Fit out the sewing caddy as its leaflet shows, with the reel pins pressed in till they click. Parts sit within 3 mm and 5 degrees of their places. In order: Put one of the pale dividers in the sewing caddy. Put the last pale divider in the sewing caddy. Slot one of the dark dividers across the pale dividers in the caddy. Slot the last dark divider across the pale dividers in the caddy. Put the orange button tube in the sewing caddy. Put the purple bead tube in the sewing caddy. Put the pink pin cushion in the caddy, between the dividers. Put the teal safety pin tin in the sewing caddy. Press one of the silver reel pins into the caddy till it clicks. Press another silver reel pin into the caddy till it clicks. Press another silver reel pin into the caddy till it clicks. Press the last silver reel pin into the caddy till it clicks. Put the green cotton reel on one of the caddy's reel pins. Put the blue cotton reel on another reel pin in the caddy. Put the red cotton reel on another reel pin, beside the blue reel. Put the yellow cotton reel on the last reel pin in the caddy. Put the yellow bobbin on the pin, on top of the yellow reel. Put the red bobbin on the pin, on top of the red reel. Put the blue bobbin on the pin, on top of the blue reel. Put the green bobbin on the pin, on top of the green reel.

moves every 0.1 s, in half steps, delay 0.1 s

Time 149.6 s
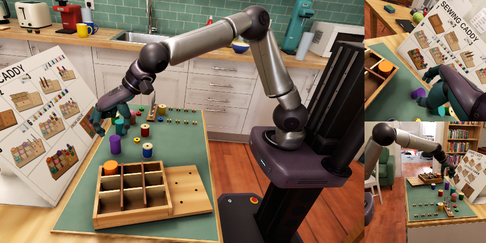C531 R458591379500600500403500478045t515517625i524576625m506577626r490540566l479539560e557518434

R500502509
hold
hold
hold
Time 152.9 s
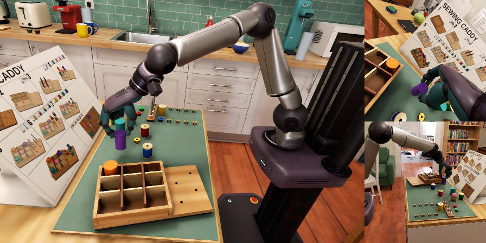C531 R464590375500600500403500477026t515525625i524567626m506566626r490540558l479540553e561515433

R588460424500498500500r500501499l500501498
R592462422
R587466426
R580472431500498500500r499501499l500501499
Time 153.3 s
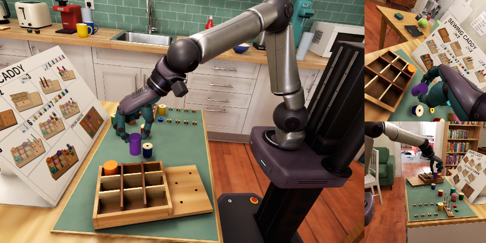C531 R478584363499600500403500476026t515525625i524567626m506566626r490541557l478541551e569509428

R565490446
R548504460
R530510478
hold
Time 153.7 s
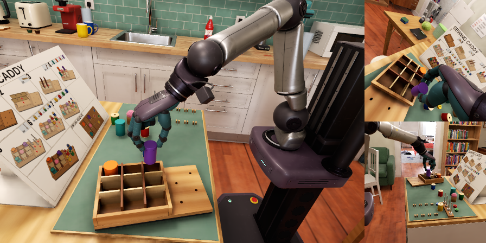C531 R488583354499600500403499476026t515525625i524567626m506566626r490542556l478542550e576506423

hold
hold
hold
R501512503498498499500
R501526503
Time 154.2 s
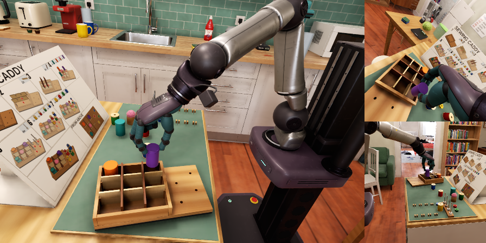C531 R489583353500600500403500476026t515525625i524567626m506566626r490542556l478542550e576506423

R501540503
R502544501
R504542502e479508500
R504538502e480508499
